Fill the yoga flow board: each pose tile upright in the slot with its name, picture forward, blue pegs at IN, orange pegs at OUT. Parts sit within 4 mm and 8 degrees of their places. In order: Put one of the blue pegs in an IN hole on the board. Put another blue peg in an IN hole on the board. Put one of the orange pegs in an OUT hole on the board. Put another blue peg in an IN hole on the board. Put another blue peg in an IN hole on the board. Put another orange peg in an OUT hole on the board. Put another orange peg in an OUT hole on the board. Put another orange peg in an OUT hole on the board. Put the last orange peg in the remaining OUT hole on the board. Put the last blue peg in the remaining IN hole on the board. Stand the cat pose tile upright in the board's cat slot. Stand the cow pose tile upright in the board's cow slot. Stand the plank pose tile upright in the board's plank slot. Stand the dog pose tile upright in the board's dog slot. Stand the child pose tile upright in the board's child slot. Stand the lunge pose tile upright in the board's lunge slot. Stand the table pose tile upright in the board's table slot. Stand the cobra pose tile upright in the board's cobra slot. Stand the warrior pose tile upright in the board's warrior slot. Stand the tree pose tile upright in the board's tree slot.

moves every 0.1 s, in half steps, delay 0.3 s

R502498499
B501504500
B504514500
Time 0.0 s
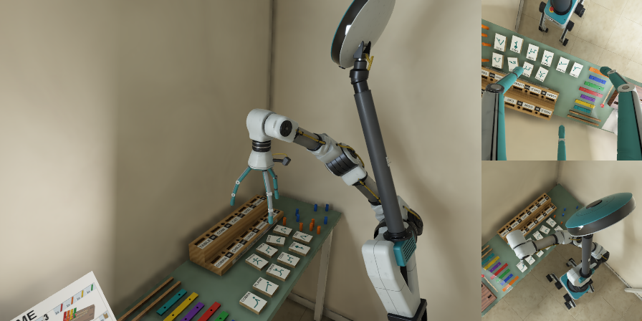C521 R518627474500600500432500427175t500404700i583548700m417548700e594596505

R500500496 B508527500
B511540500
B514551500
B516557500
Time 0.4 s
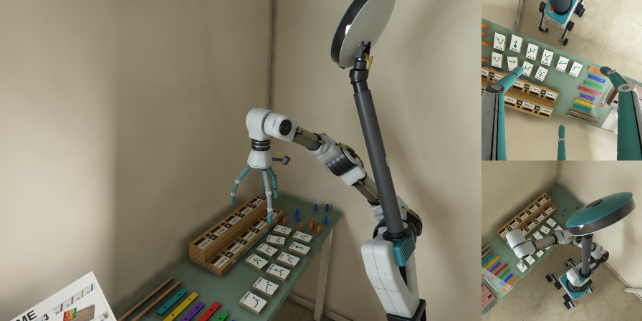C521 R514626473499600499432499427175t500404700i583548700m417548700e588597502

B517560500
B517559500
B516554500
B514547500
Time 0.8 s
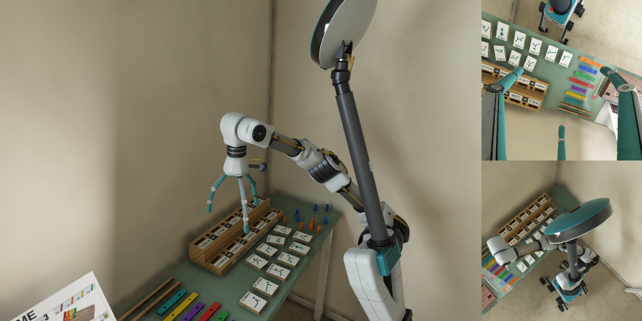C521 R489628456500600500432500427175t500404700i583548700m417548700e567597487

B511538501
B508526501
B504513500
hold
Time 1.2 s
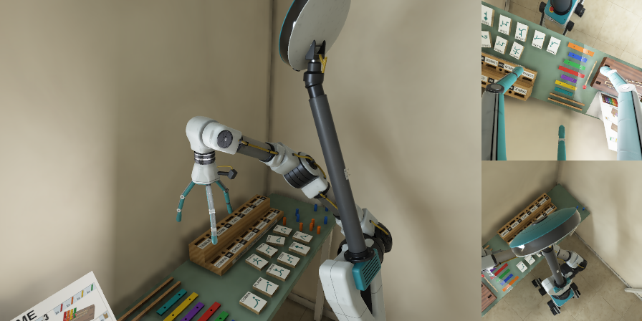C521 R471628445501600500432501427175t500404700i583548700m417548700e549596479

hold
hold
hold
hold
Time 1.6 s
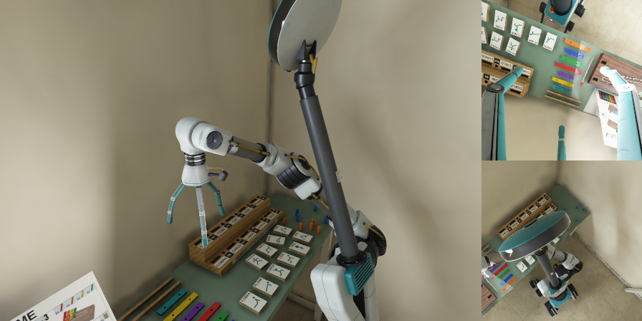C521 R471627446500600500432500427175t500404700i583548700m417548700e547596479

hold
hold
hold
hold
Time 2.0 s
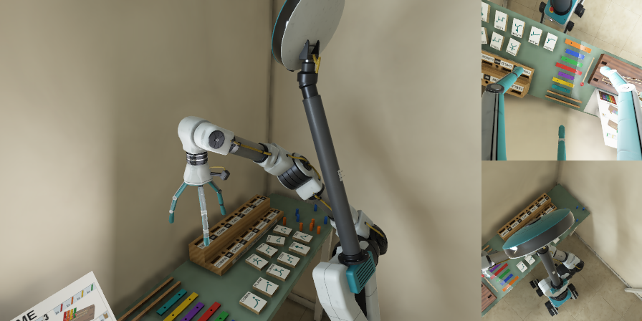C521 R471627445500600500432500427175t500404700i583548700m417548700e546596477

hold
R505492497
R507482496501500502500e502488495
R511466491502500504500e509474488
R520444482505500504500e519454480
R531424474507500508500e527440471
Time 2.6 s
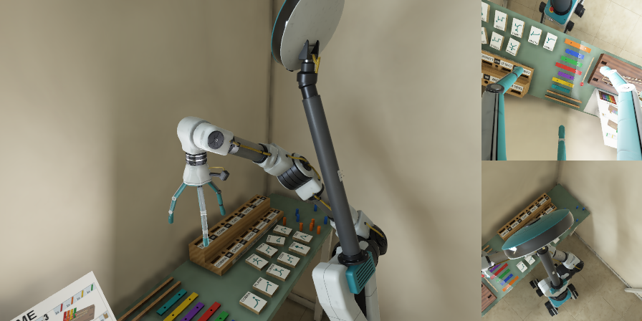C521 R471627445500600500432500427175t500404700i583548700m417548700e547596476

R538406465508500510500e535432460
R544392460510500510500e543426445
R545394461509500509500e541426446
R542398461509500509500e541424450
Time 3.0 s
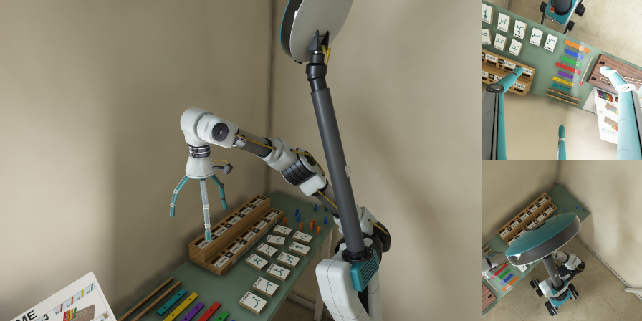C521 R474617442497600502432500427175t500404700i583548700m417548700e552587472

R540402464508500510500e540424457
R537406468508500510500e539428458
R535414469507500508500e535434465
R534422470506500506500e530436472
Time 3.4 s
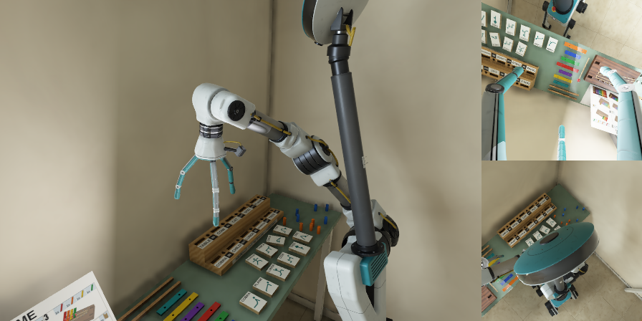C521 R480600436492599508432500427175t500404700i583548700m417548700e559573463

R532422471506500506500e529436470
R534416470507500508500e534434466
R532418471507500508500e534436466
R532422471506500506500e530438467
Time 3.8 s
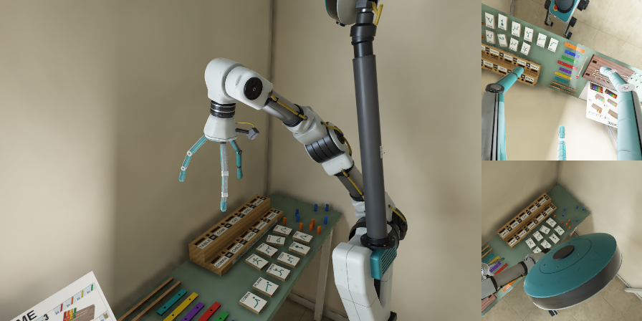C521 R486586431487599511432500427175t500404700i583548700m417548700e565562457

R529426475506500506500e527440474
R526428477505500504500e525442475
R528426476506500506500e525438475
R526426477505500504500e523440476
